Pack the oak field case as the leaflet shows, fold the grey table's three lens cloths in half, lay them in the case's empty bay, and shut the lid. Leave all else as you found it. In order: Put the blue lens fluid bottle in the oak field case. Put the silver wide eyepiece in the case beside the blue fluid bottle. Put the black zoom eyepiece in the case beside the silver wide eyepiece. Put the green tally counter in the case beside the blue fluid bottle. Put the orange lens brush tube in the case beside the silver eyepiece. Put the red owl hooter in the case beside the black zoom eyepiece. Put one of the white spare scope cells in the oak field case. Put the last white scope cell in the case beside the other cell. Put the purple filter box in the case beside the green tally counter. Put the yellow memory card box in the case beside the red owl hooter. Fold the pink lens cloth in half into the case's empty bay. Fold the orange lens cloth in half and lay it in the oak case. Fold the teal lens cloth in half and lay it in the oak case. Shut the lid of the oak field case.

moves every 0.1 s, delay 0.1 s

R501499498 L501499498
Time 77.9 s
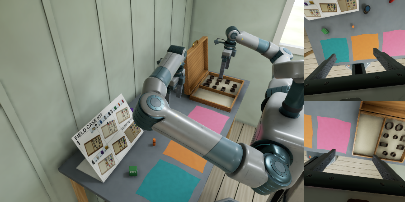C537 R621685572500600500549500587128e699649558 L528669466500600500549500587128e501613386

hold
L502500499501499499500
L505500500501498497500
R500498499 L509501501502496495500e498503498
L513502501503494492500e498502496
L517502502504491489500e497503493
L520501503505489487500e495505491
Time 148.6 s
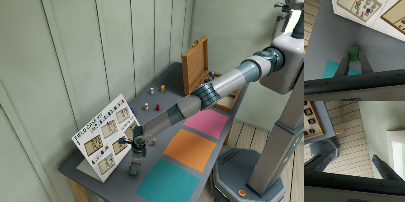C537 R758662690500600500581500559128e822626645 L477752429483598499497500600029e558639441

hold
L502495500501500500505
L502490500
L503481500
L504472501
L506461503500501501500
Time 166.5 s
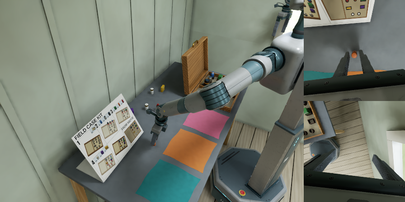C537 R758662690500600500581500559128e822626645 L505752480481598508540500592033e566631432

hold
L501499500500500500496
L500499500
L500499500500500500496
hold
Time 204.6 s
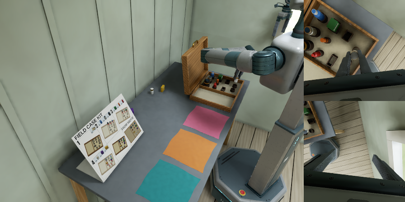C537 R758662691500600500581500559128e822626645 L675737639495598520598501520024e597665596

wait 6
L499499498
hold
hold
hold
L500500499
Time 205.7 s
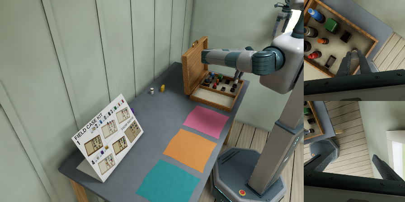C537 R758662691500600500581500559128e822626645 L676738639496598521598500520024e599667596

L500502498
L500505498499501500500
L499508498
L499510498
L499511498
L500511498
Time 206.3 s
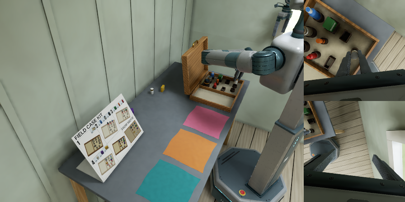C537 R758662691500600500581500559128e822626645 L676741639496598520598500519024e599668596

L500511499
L500511499
L500511499
L500511499
L500511498e502504499
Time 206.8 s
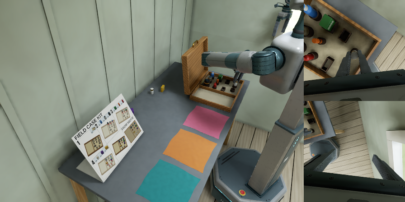C537 R758662691500600500581500559128e822626645 L676746639496598520598500519024e600671595

L499509498
L500506498
hold
hold
hold
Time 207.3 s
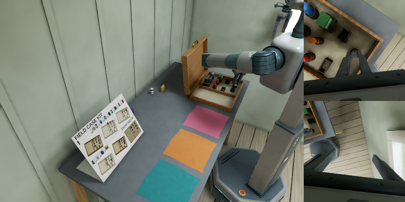C537 R758662691500600500581500559128e822626645 L676750639496598520598500519024e600673594

L499499498500500500513
hold
hold
L500499499
hold
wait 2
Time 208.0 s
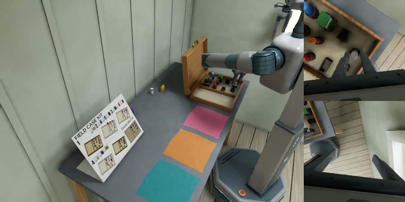C537 R758662691500600500581500559128e822626645 L675750639496598520598500519037e600673594

L500495499
L500491499
L501482499
L501475498
L499466495
L494461491500499500500
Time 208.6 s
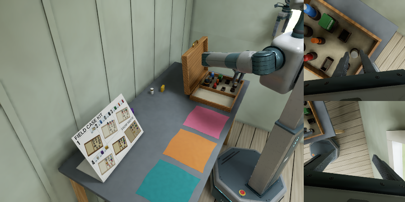C537 R758662691500600500581500559128e822626645 L676745639496598520598500519037e600671595

L481462483500498500500e478478497
L467470473500497500500e465481487
L455480466500497500500
L449488462500496500503
L448494461500496500500
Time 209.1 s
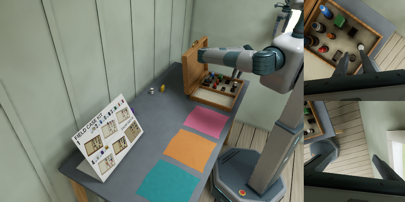C537 R758663691500600500581500559128e822626645 L669733633496598521598500521037e589663592

L448496461499495500500
L448498461499494500500e453495459
L447498461499494500500
L446499461500494500500
L446499461500494500500
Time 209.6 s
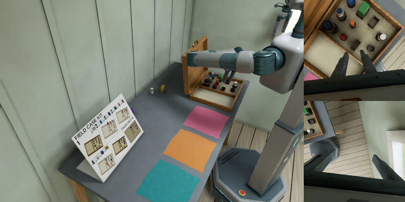C537 R758662691500600500581500559128e823627645 L645730617495598520596499528040e569661576

L446500461500493500500
L447500461499493501503e463492444
L447500461499493501500e465489441
L447500462499493501500e467487438
L447500461500493500500e471488432
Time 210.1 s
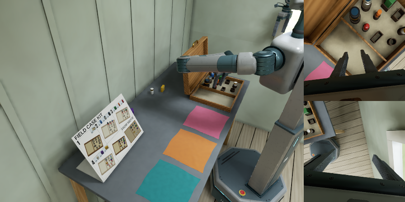C537 R758662691500600500581500559128e823627645 L623731601493598520593500537043e551659552

L447500461500493500500e474487429
L446500461500493500500
L446500461500493500500
L445500463500492500500
L445500464500492501500
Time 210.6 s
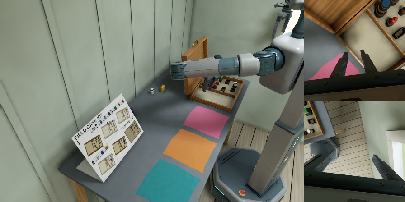C537 R758662691500600500581500559128e823627645 L601731586491598519589499546043e540654522

L443500468500492501500e496480432
L441500472499493500503e500480438
L438500479499493500500e502481446
L437500485500493500500
L436500494500493501500
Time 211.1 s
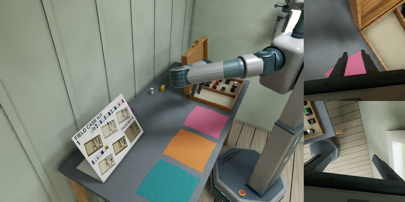C537 R758662690500600500581500559128e823627645 L577731574489598517583500556046e538646493

L436500503500493501500
L438500514500493501500
L441500522500493500500
L444500529501494500500e496497520
L446500533501495501500
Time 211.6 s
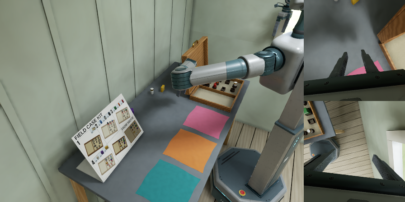C537 R758662690500600500581500559128e823627645 L551732576487598516577500563046e539643486

L447500535501495501500
L448500537500495501503
L449502539500496501500
L450503540500496501500
L453504541e500504548
